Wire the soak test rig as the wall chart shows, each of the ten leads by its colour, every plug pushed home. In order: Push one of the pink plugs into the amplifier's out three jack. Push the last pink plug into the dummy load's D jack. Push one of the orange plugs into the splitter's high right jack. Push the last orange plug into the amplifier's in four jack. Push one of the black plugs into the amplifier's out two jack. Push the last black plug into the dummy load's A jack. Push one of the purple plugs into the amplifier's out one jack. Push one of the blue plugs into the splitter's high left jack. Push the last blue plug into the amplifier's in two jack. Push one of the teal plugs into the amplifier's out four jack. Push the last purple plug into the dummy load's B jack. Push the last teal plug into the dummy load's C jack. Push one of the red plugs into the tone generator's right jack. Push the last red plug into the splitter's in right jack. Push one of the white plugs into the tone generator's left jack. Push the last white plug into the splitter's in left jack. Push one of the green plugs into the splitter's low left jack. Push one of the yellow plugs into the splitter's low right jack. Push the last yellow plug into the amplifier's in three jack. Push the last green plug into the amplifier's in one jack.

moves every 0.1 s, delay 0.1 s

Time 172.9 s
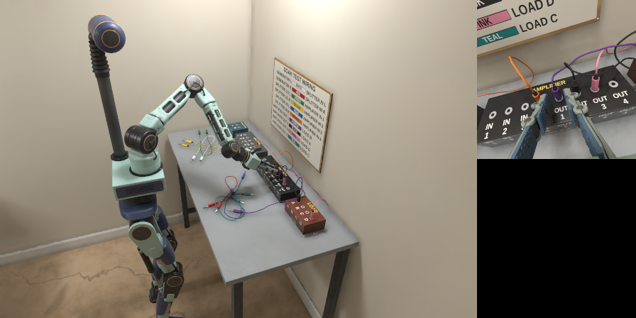C532 R541745615575561527532503405030e444640639

R480482492507512515500
R478484491509515519500
R475485490511518522500
R472486488511519524500
R475489486510517522500
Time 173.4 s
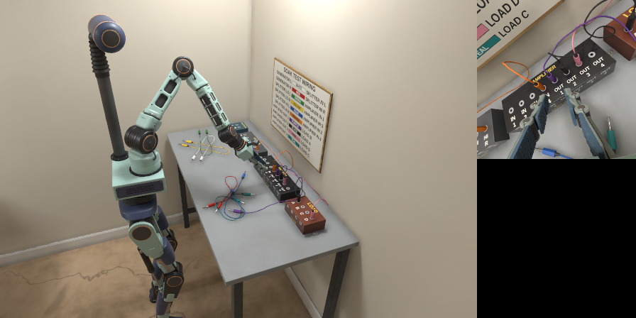C532 R527737610556580520497526404033e438611615

R480492487509514518500
R482495489508514517500
R478499486510516521500e499497493
R474503483512519524500e505504505
R471506480512521527500
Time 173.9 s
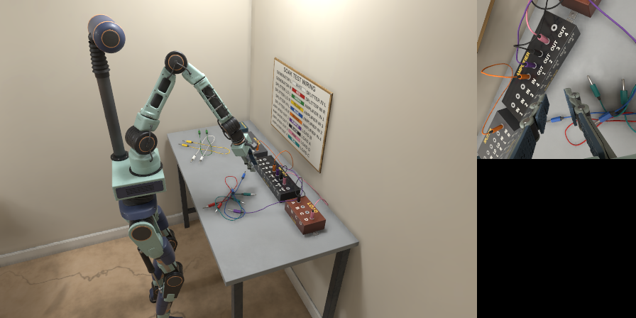C532 R515734602531592524458536417033e437604603

R472508480512520526500
R473511480512520526500
R474513481512520526500
R477516482512520526500
R479519483512520525500
